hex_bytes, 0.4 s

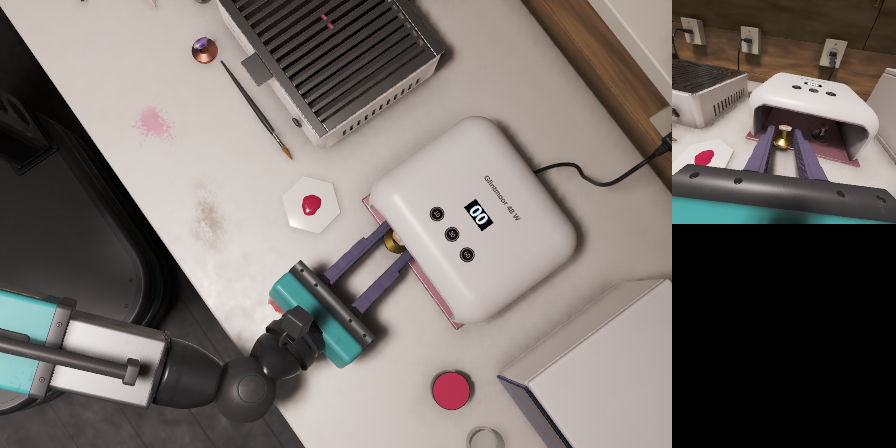R 79 906 82, 67 34 65, 70 0 -72, 34. Camera 938, 0 99 12, 100 0 0

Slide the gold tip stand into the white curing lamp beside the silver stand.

88B8589E16F9809853C1F
